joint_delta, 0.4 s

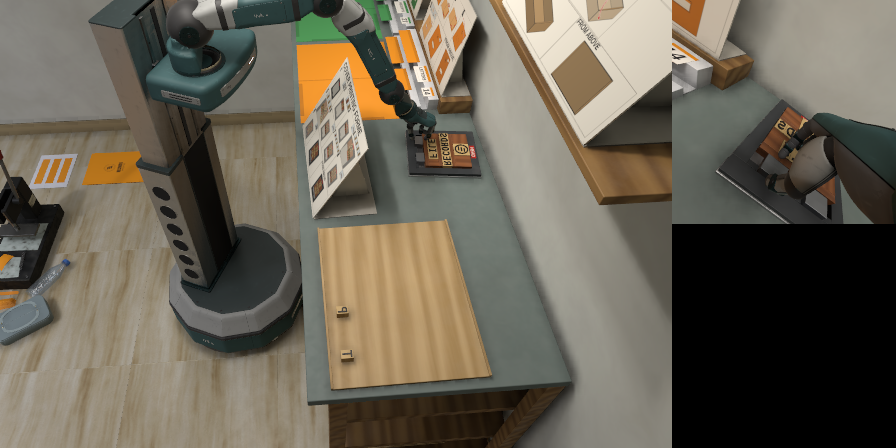R joints -27 75 78 -11 12, 627 312 44, -4 11 -99, 95 30 -1, 17, tips 14 24 124, 15 67 125, 6 45 63. Torso joints 855. Base. Camera 791 -1007 1172, -21 60 -77, 94 33 0

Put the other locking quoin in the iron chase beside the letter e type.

R500495502506500503t500500500i499505501m500500500 B500500500
